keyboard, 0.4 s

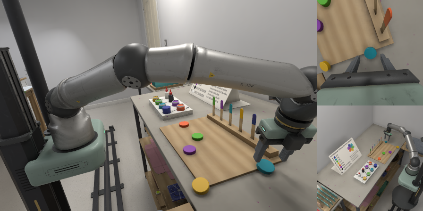R 273 328 413, -10 96 28, 100 9 3, 62. Base. Camera 383, -4 33 94, 99 11 0

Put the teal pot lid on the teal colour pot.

> a1 f22 w7 l1
